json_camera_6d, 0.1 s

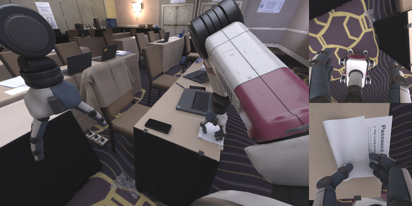R 298 159 668, 0 83 55, 89 26 -38, 37, tips 0 -27 145, 23 29 146, 0 28 146, -23 37 147. L -213 81 331, 0 83 55, 80 -33 50, 126, tips 0 76 145, 23 -74 147, 0 -74 147, -23 -74 147. Camera 520, 0 -83 -55
{"right": {"position": [0.298, 0.159, 0.668], "rotation": [0.463, -0.490, 0.739, 0.886, 0.260, -0.383], "gripper": 0.037, "thumb": [0.000, -0.027, 0.145], "index": [0.023, 0.029, 0.146], "middle": [0.000, 0.028, 0.146], "ring": [-0.023, 0.037, 0.147]}, "left": {"position": [-0.213, 0.081, 0.331], "rotation": [-0.602, -0.443, 0.664, 0.799, -0.333, 0.501], "gripper": 0.126, "thumb": [0.000, 0.076, 0.145], "index": [0.023, -0.074, 0.147], "middle": [0.000, -0.074, 0.147], "ring": [-0.023, -0.074, 0.147]}}

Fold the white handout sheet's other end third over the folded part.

{"right": {"position": [0.293, 0.160, 0.673], "rotation": [0.466, -0.492, 0.736, 0.885, 0.274, -0.377], "gripper": 0.056, "thumb": [0.000, -0.041, 0.145], "index": [0.023, 0.036, 0.146], "middle": [0.000, 0.036, 0.146], "ring": [-0.023, 0.034, 0.147]}, "left": {"position": [-0.213, 0.080, 0.332], "rotation": [-0.602, -0.443, 0.665, 0.799, -0.333, 0.501], "gripper": 0.126, "thumb": [0.000, 0.076, 0.145], "index": [0.023, -0.074, 0.147], "middle": [0.000, -0.074, 0.147], "ring": [-0.023, -0.074, 0.147]}}
